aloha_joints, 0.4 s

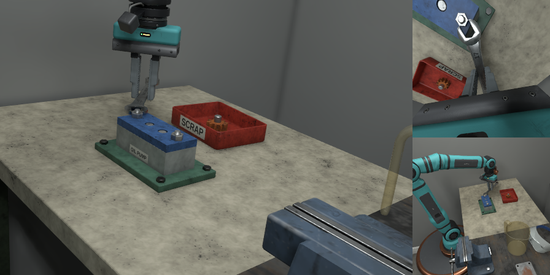R joints -21 -16 124 0 72 -25, 449 149 75, 0 0 -100, -72 70 0, 18. Camera -76 -586 339, 64 68 -35, 75 -65 11
[-0.366, -0.280, 2.161, 0.000, 1.263, -0.433, 0.16]

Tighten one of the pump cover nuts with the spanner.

[-0.330, -0.296, 2.173, 0.001, 1.266, -0.400, 0.00]
